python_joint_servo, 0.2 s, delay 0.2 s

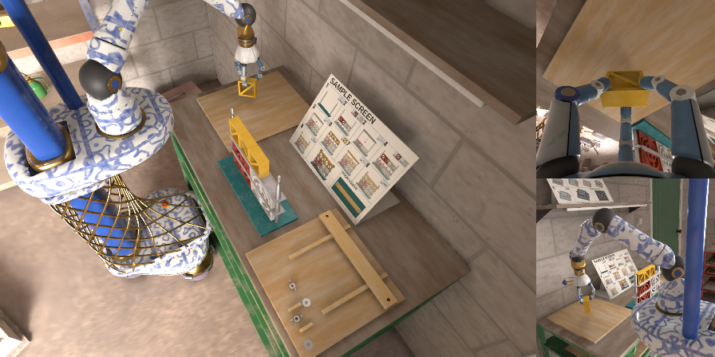R joints -35 48 -37 93 31 52 60, 554 71 134, -3 -5 -100, 30 -95 4, 46, tips 0 -33 148, 30 15 147, -23 14 147. Torso joints 584. Base. Camera 105 -931 992, 28 51 -81, 88 -47 0
arm.servo_j([-0.603, 0.843, -0.638, 1.620, 0.539, 0.901, 1.044])
arm.gripper.move(0.046)
arm.move_thumb(0.000, -0.033, 0.148)
arm.move_index(0.030, 0.015, 0.147)
arm.move_middle(-0.023, 0.014, 0.147)
torso.move(0.584)
base.move(0.000, 0.000, 0.000)

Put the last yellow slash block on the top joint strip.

arm.servo_j([-0.615, 0.566, -0.666, 1.886, 0.374, 0.856, 0.758])
arm.gripper.move(0.030)
arm.move_thumb(0.000, -0.029, 0.146)
arm.move_index(0.023, 0.018, 0.145)
arm.move_middle(-0.008, 0.005, 0.140)
